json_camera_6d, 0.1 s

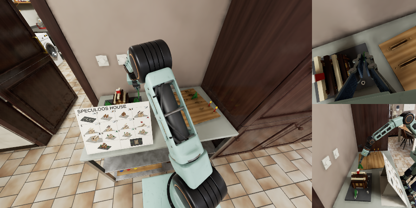R -151 -130 855, -4 27 96, 100 -7 6, 6. Base. Camera 694, 0 -72 -70
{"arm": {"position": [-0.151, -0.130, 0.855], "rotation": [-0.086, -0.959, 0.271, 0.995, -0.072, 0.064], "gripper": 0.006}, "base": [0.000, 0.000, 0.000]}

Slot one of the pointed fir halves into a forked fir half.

{"arm": {"position": [-0.178, -0.128, 0.856], "rotation": [-0.142, -0.954, 0.265, 0.986, -0.114, 0.119], "gripper": 0.000}, "base": [0.000, 0.000, 0.000]}
